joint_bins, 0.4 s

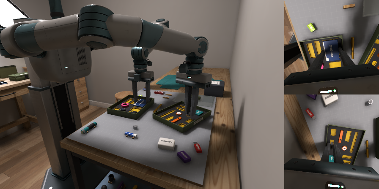R joints 96 2 -111 54 -72 76 -18, 743 9 885, 0 0 -100, -92 39 0, 14. L joints 100 28 -114 124 -93 69 5, 470 99 857, 0 0 -100, 100 0 0, 61. Torso joints 666. Base. Camera 838 -605 1180, -43 84 -34, 89 45 -4

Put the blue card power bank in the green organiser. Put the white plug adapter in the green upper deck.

128 128 128 128 128 128 128 0 127 126 127 127 128 129 128 152 128 128 128 128
